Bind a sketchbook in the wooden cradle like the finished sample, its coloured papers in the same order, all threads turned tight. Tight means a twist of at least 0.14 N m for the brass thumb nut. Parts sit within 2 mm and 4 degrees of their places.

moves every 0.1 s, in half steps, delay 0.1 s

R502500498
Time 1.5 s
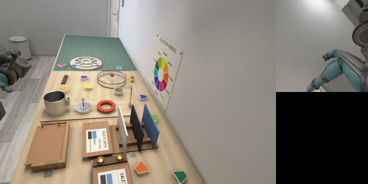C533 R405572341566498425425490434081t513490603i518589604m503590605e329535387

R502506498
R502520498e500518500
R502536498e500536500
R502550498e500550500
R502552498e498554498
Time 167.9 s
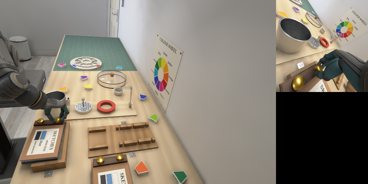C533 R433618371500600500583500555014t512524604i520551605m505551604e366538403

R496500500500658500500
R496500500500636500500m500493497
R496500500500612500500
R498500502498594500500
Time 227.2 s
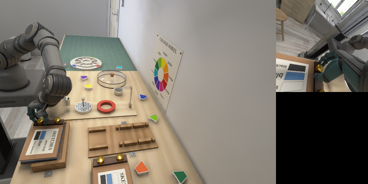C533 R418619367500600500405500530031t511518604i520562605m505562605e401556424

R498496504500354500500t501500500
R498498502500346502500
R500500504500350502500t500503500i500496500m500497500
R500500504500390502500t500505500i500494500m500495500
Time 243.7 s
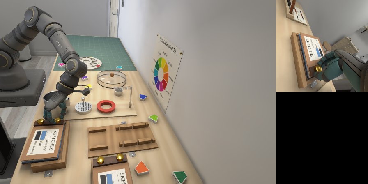C533 R432619371500600500433500426020t512521604i520554605m506552605e394544442

R502500500500548500500t502523493i498489497m499491496
R504500498500590500500t502518494i499491497m499492496
R504500498500624500500t503518494m500492496
R504502498500640500500t506521492i498490496m500490495
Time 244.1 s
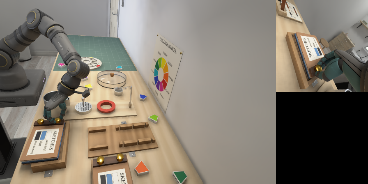C533 R433619371500600500420500440014t510525604i520552605m505551605e397548440

R502502498500648500500t508524491i498490496m500488494
R502502498502644500500t511524490i498490496m499487493
R500500496502608500500t514524491
R500500496502566502500t512517494i498492497m499489495
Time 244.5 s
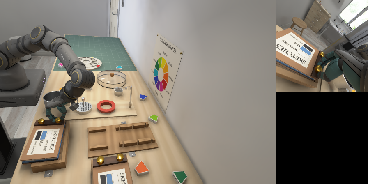C533 R433619371501600499401501510011t503527602i521550604m506552605e404560426

Rt505505499i499498499m500496498
R500498498500512500500t501498500i499501500m501500500
Rt501497501i500502500m500501500
Rt502497501i500502500m500501500
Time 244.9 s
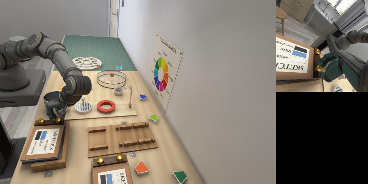C533 R433619371500600500407500537012t501527602i521551604m506553605e405564420

Rt502497500i500502500m500502499
Rt503494500i500506500m500505499
Rt506494502i500506501m500506500
R500500500t507495502i500506501
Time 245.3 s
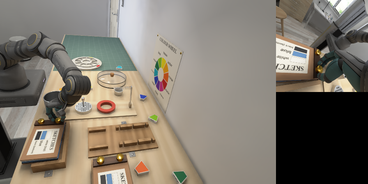C533 R433619371500600500407500538020t504523602i521554604m506557605e404564419

Rt506496502i499505501m500503501
R500492500t504496500i499505500m500503500
R500484500500496500500t503497500
R496472498500486500500
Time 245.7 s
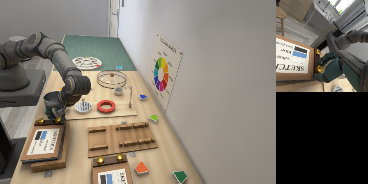C533 R433619371500600500407500538032t511517604i520561605m506562605e404564419

R490466499500472500500
R478470496500444500500
R465480493500416500500
R455490492500394502500
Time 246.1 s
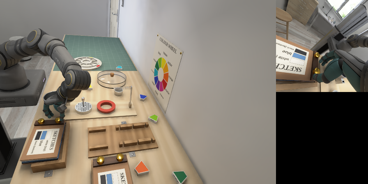C533 R432614370500600500403500526035t512515604i520563605m506563605e404560422

R451494490500384502500
R449498490500378502500
R449500492500382502500
R457506493500398502500
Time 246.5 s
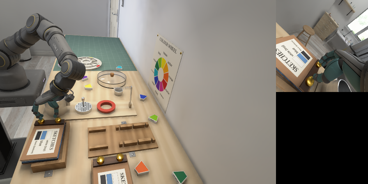C533 R425613369501600500405501469036t513515604i520563605m506563605e397548436

R468510497500422502500
R482510497500450502500
hold
R496504500500488500500
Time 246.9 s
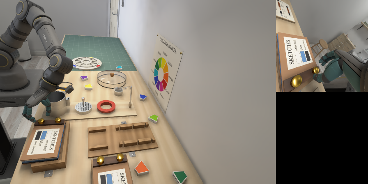C533 R419614368500600500429500429036t513515604i520563605m506563605e386538442

hold
hold
hold
R502500500
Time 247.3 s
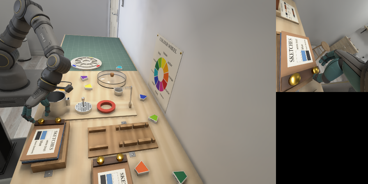C533 R418615368500600500433500426036t513515604i520563605m506563605e385537442

hold
Rt500503500i500498500m499498500
R502506502500498500500t500504500i500499500m499499500
R502514504t501510499i500496500m499496499
R502520504500496500500t500501500i500501500m500500501
R502522502t500506499i500497500m500497500
R500518500500500500500t500499501i500499501m500499501
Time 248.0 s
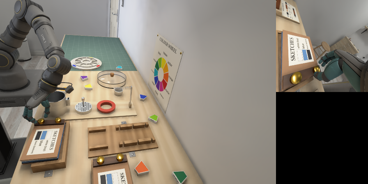C533 R419616368500600500434500425027t513521604i520561605m505561605e386537442

Rt500502500i500496500m500495500
R502504500500500500500t500502501i500495500m500495500
R502500500500498500500t500504500i500494500m500495500
Ri500495500m500495500
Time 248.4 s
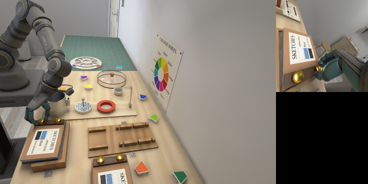C533 R419619368500600500434500425022t513523604i520558605m505557605e387538442

R500500500500502500500t500504500i500495500m500495500
R500500500500500500500t500505499i500497499m500497499
Rt501516495i499493498m500493497
Rt502525489i498488495m500489494
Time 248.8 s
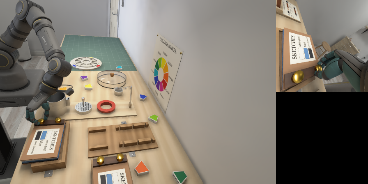C533 R419619368500600500434500425016t513525605i520554605m505553605e387538442

R502500500500508500500t503527488i498487495m500488494
R502498498498544500500i498485495m499487494
R502498498498584500500m499486494
R504500498500616500500i497486495
R504500498500634500500t505525489
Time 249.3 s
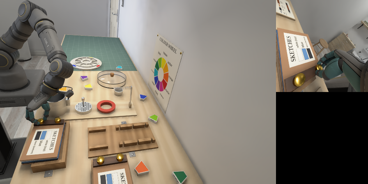C533 R419619368500600500422500437013t511528604i521552605m505554605e390541441

R502502498500640500500
R500502498500636500500t512525489m499484492
R500502500502600500500
R500500502502560500500
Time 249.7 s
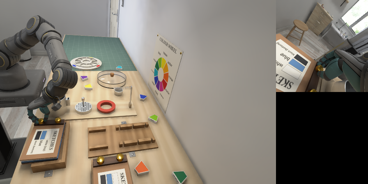C533 R419619367500600499400500504012t505528603i520550605m505555606e400552431

Rt515525489
hold
hold
R502498502500500500500
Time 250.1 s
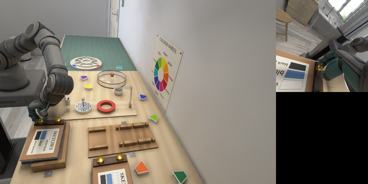C533 R419619367500600500404500529012t508528603i520550605m504554605e402556425

hold
hold
Rt509520492i498491497m500488495
Rt503507498i499497499m500496499
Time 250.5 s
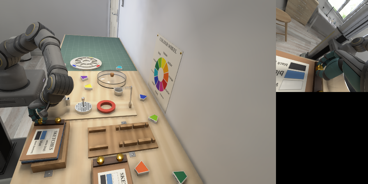C533 R419619367500600500404500530012t510527604i520551605m504554605e402556425

Rt500499500i500501500m500501500
Rt500499500i500501500m500501500
Rt500498500i500502500m500502500
Rt501498500i500502500m500502500
Rt501493500i500506500m500505500
Rt502493500i500508499m501507499
